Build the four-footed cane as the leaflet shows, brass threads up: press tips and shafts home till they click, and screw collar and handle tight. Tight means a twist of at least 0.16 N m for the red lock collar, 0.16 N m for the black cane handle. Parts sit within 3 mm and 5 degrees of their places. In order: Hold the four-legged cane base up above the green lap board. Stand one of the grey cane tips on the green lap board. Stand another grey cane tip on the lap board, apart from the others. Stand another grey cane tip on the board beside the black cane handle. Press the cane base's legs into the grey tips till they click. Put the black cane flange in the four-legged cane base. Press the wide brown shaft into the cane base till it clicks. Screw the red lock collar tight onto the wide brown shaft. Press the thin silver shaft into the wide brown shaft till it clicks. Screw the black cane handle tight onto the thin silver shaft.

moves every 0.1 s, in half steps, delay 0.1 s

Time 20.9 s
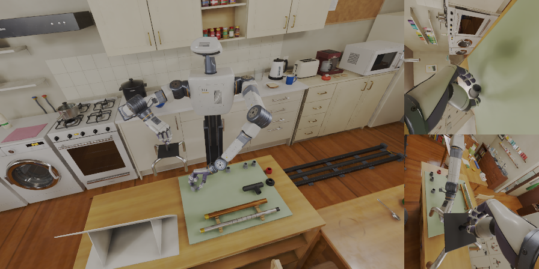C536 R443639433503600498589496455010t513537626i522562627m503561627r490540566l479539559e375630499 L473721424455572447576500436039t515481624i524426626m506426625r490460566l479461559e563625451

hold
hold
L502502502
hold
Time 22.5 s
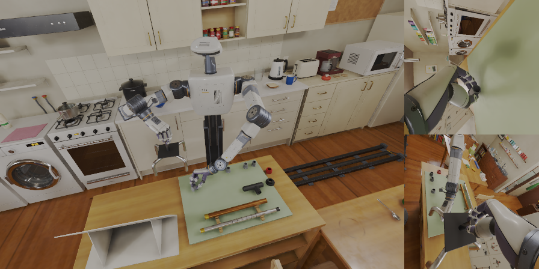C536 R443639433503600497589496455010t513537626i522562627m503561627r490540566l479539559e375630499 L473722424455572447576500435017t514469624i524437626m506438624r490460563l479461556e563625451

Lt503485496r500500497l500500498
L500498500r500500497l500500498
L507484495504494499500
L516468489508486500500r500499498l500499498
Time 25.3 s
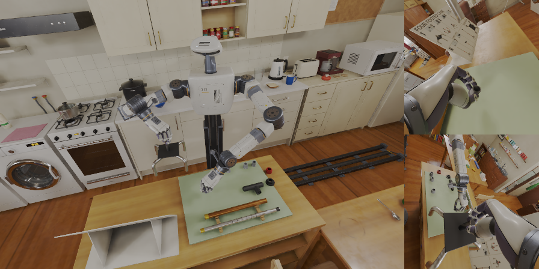C536 R443639433503600497589496455010t513537626i522562627m503561627r490540566l479539559e375629500 L490711410481598505578512562014t515469624i524439626m506440624r490457556l478458551e584631455

L507504497516472520500
L507502497518472522500
L506502499518472522500
L508504500518472522500t501485496m500504499
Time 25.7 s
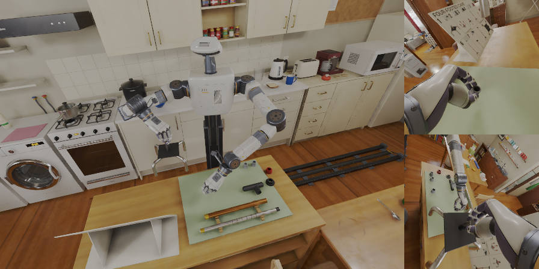C536 R443639433503600498589496455010t513537626i522562627m503561627r490540566l479539559e375630499 L490712410465593512561514578014t515469624i524439626m506440624r490457556l478458551e589637458

L508504500516472522500
L507504497516472522500
L506504499516472522500
L506504499518472522500t502489497i499509497m500503499
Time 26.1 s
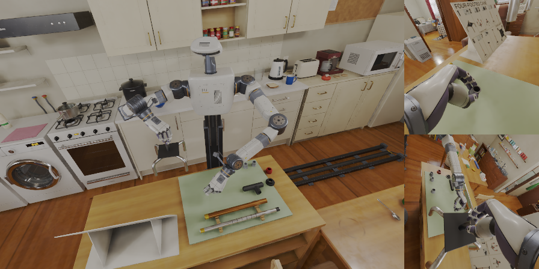C536 R443639433503600497589496455010t513537626i522562627m503561627r490540566l479539559e375630499 L491712409448584514542511590014t514469624i524439626m506440625r490457556l478458551e594647463

L506506499518472520500t502491497i499508497m500502499
L506506499516472520500t502492498m500501499
L506504499513476517500t502493498i499507498m500501500r499499500
L504506501511482515500t503491498m500501500
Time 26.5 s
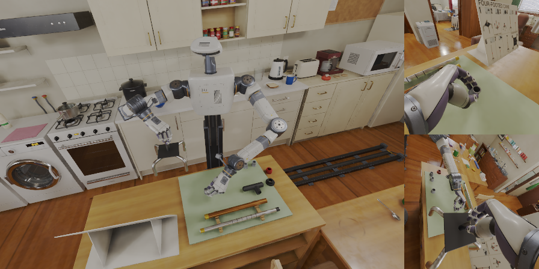C536 R443639433503600497589496455010t513537626i522562627m503561627r490540566l479539559e375630499 L492713409434574512522503597015t514470624i524439626m506439624r490457556l478458551e596658470

L502512500506488509500t503487496i498508497m500503499
L500520502503494505500t503488497i498509497
L500516502
Lt503487497i498510497m500504499
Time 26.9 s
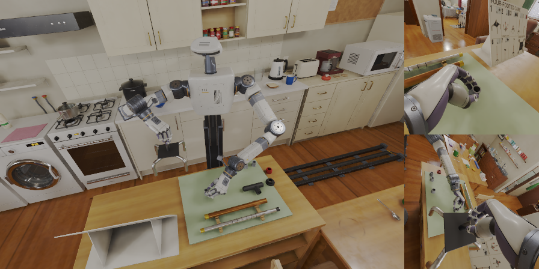C536 R443639433503600497589496455010t513537626i522562627m503561627r490540566l479539559e375630499 L492716409429570511515500599015t515470624i524439626m506439625r490457556l478458551e596664474

hold
hold
L502506500504500503500t503490497i499509497m500502499
L504510499507500507500t502492498i499507498m500501499
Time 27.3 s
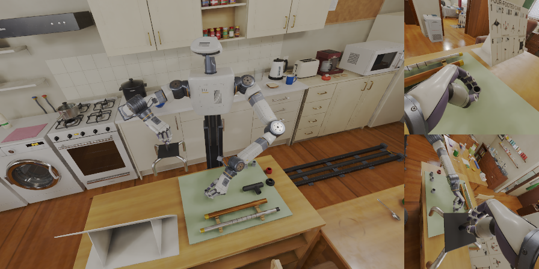C536 R443639433503600497589496455010t513537626i522562627m503561627r490540566l479539559e375630499 L492716409429569511515500599015t515470624i524439626m506440625r490457556l478458551e596664474

L506512499510500510500t502494499m499500500r500501501l500500501
L506512499509500508500t502495499i498506499r500501502l501501502
L506512499507500505500r500501503l501501503
L504510501505500505500t502495499i499505499m500501500
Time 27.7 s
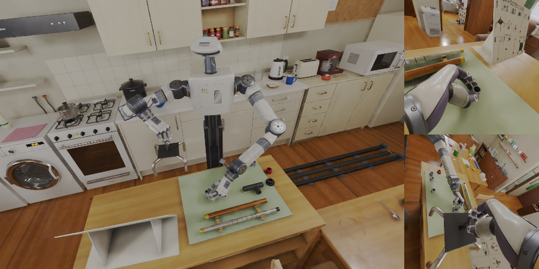C536 R443639433503600497589496455010t513537626i522562627m503561627r490540566l479539559e375630499 L493719409425564515515494599016t515471625i524439626m506439625r490458558l478459552e596662472

L502510498t501496499r500501502l500501502
L500510500i499505498m501500499r500501502l500501502
Lt500497499r500501503l500501502
Li499504499m500499500l501500502
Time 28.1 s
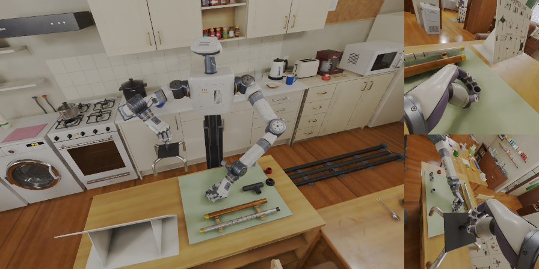C536 R443639433503600497589496455010t513537626i522562627m503561627r490540566l479539559e375630499 L493721409424563516515493599017t516472625i524439626m506440625r490459561l478460555e595660471

Lt500494499
Lt501489497i499506498m500502499
Lt501490498i499506498m500503499r500500499l500500499
Lt500497499i500502499m500501499
Lt500502500i500499500m500498500r500500499l499500500
L502498500t500505500i500497500m500496500r500500501l500500501
L502494500t500506500i499495500m500494501r500500501e502496498
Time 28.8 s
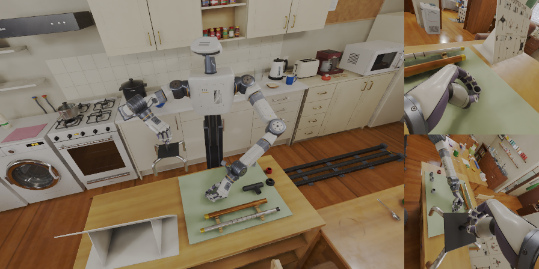C536 R443639433503600497589496455010t513537626i522562627m503561627r490540566l479539559e375630499 L493721409424563516515493599019t515472625i525437626m506439624r490459561l478460556e595660471

L500474500t500510500i499487499m500490501r500500502l501500501e508492500
L502452502t500505500i499490499m500491501r500500502l501500502e518488502
L510430510497504495500t500502500i500494499r500500502e534478505
L524420523494508491500r500500502l500500502e548464505
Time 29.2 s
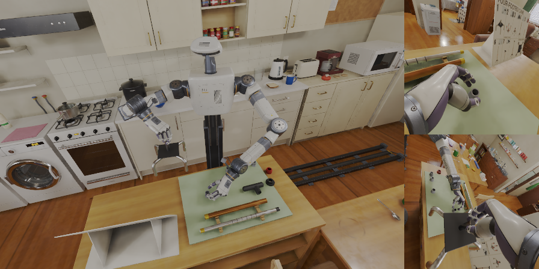C536 R443639433503600498589496455010t513537626i522562627m503561627r490540566l479539559e375630499 L494715409424563516515493599038t515480625i523426625m506429625r490459564l479461558e597658471

L543440541489514484500i500501500e559456512
L560468555486518477500r500501501
L567488562485522475500r500501501
L569492565485524475500
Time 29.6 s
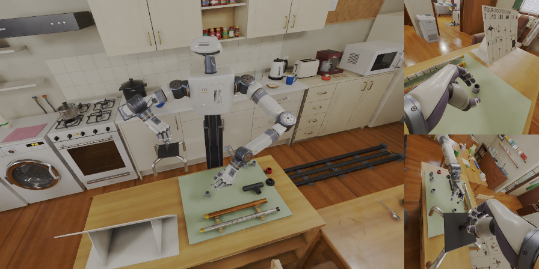C536 R443639433503600497589496455010t513537626i522562627m503561627r490540566l479539559e375630500 L504704417435574517525499597037t515480625i523427625m506427625r490459565l478461559e609651474

L568496567485524473500
L569496565485522473500
L567498564485522475500
L569498565485524475500e550452536
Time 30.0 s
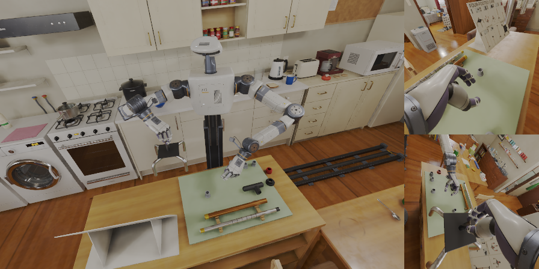C536 R443639433503600498589496455010t513537626i522562627m503561627r490540566l479539559e375630500 L519704431454587517540504591037t515480625i523427625m506427625r490460566l478461559e622643481

L567496564485524475500e547456540
L569496565485522473500e544462545
L568498567487522473500
L567498564485522473500
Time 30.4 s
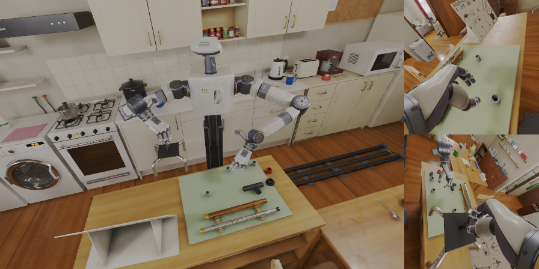C536 R443639433503600498589496455010t513537626i522562627m503561627r490540566l479539559e375630499 L534704444473596512555505583037t515480625i523427625m506427625r490460566l478461559e632634490

L569500565485522473500
L567504564485522475500
L558522556488520477500
L548546546489516482500
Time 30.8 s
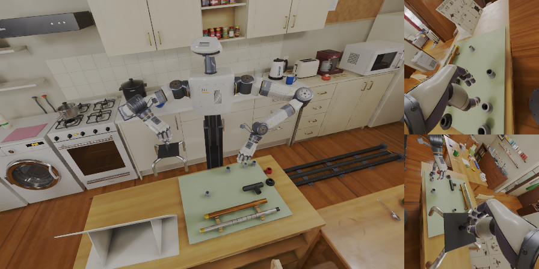C536 R443639433503600497589496455010t513537626i522562627m503561627r490540566l479539559e375630499 L549704457493600503568502573037t515480625i523427625m506427625r490460566l478461559e640629502

L527558526494510489500
L511560508
L500550500
L498536500
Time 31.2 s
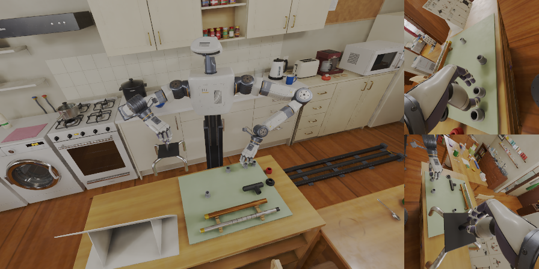C536 R443639433503600497589496455010t513537626i522562627m503561627r490540566l479539559e375630499 L555716461500600500573500569037t515480625i523427625m506427625r490460566l478461559e642631507

L498518500
L500506502
hold
hold
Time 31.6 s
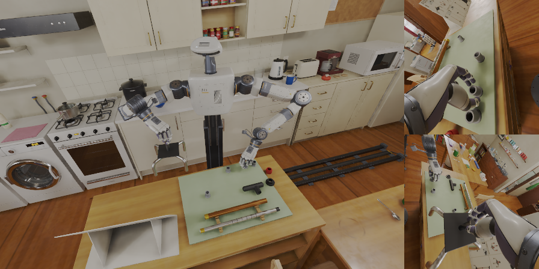C536 R443639433503600497589496455010t513537626i522562627m503561627r490540566l479539559e375630499 L554720461500600500573500569037t515480625i523427625m506427625r490460566l478461559e640634506

Lt500494500i500505500m500506500
Lt500488500i500512500m500511500
L500500500t500496500i500504500m500503500
Lt500494499i500502500m500503499r500500499
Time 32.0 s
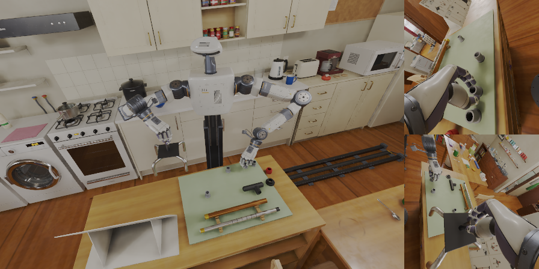C536 R443639433503600497589496455010t513537626i522562627m503561627r490540566l479539559e375630499 L554720461500600500573500569023t515473625i524434626m506435626r490460566l478461559e641634506

Lt501489497i499503499m500505498r500500497l501500498
L502500500t501484496i499507498m500508497
Lt501487496r500500497l501499497
L500502500i500507498r500500497
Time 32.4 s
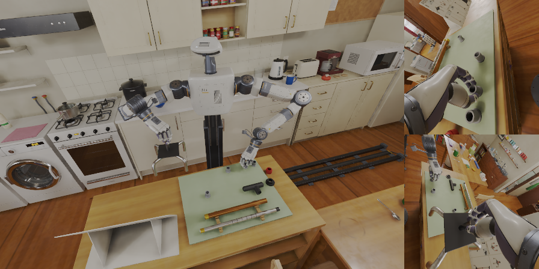C536 R443639433503600497589496455010t513537626i522562627m503561627r490540566l479539559e375630499 L555720461500600500573500569019t516469624i523435625m506435625r490460563l479460557e640634506

L500502500m499507498l501500498
L500502500t500489497r500500497l500500498
Ll500500498
L500504500
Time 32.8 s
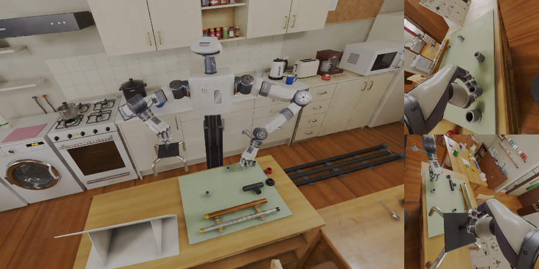C536 R443639433503600497589496455010t513537626i522562627m503561627r490540566l479539559e375630499 L554720461500600500573500569017t516468623i524436625m506437625r490460560l479460555e640634506

Lr500499497l500499498
L502504500
L502506500
Li499504499r500499499l500499498
L502502500
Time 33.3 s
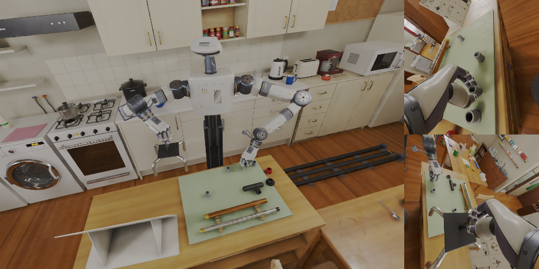C536 R443639433503600497589496455010t513537626i522562627m503561627r490540566l479539559e375630499 L554720461500600500573500569016t516468624i524437624m506437624r490459557l478459552e640634506

L502482500
L500456500t499489497r499499499e507472504
L486428497
R500496502 L468416498
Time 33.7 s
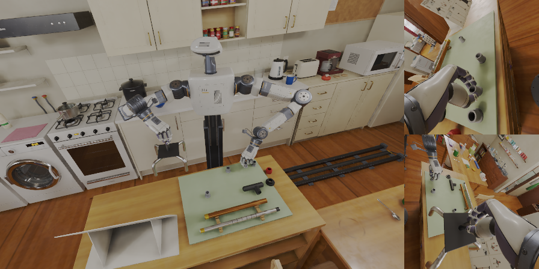C536 R443639433503600498589496455010t513537626i522562627m503561627r490540566l479539559e375630499 L555716461500600500573500569016t516468624i524437625m506437625r490458557l478458551e641631506

L436432491
L409462484
L392484480e436536393
L386494479e421540393
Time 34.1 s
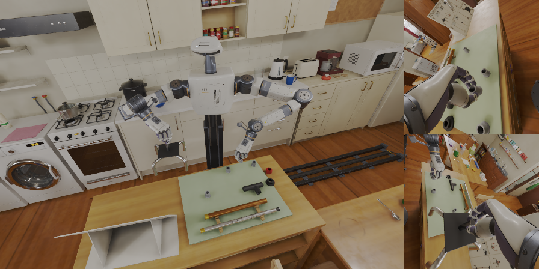C536 R443638433503600497589496455010t513537626i522562627m503561627r490540566l479539559e375630499 L543703459500600500573500569016t515468624i524437625m506437625r490458556l478458551e637631497

L388498480e412540401
L387498482e405540412
L389498482e400534421
L389498482e398528431
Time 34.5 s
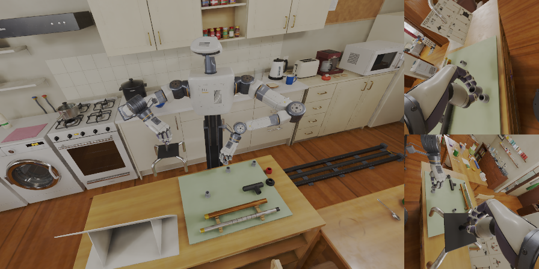C536 R443639433503600498589496455010t513537626i522562627m503561627r490540566l479539559e375630499 L519702455500600500573499569016t515468624i524437625m506437625r490458556l478458551e619639476

L388502480e392526438
L392510480e396526451
L409532484e412532470
L431558490e429542490
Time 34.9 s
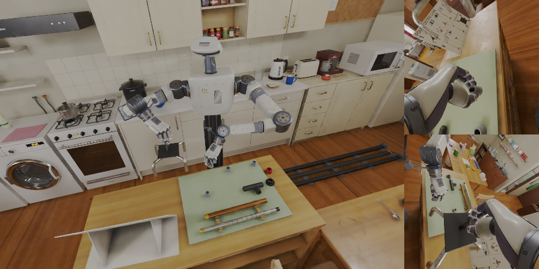C536 R443639433503600498589496455010t513537626i522562627m503561627r490540566l479539559e375630499 L496703451500600500573500569016t515468624i524437625m506437625r490458556l478458551e597645463

L464570495e458542504
L490566500
L502552500
L502536500t499489497i499506499m501507498r500499500
